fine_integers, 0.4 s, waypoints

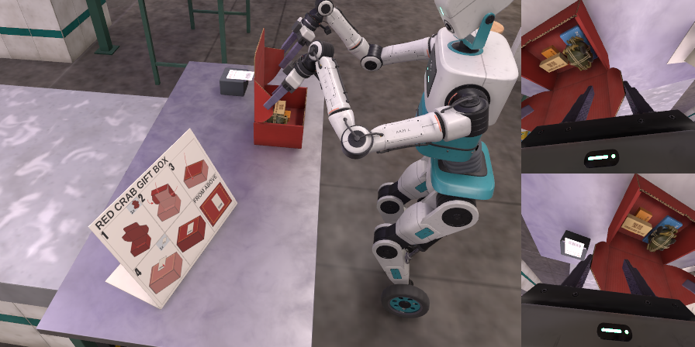R 681 -177 218, 55 23 -80, -39 92 -1, 72. L 641 114 219, 59 -7 -80, 12 99 0, 69. Base. Camera 353 1267 981, 20 -70 -69, -96 -28 0
68140,-17719,21838,-5052,24601,1583,7173,64105,11412,21890,1522,24974,-482,6936,0,0,0

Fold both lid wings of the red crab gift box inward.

66981,-15759,21731,-1758,25571,518,1337,63513,9217,21805,-1885,25493,606,1275,0,-5,-2
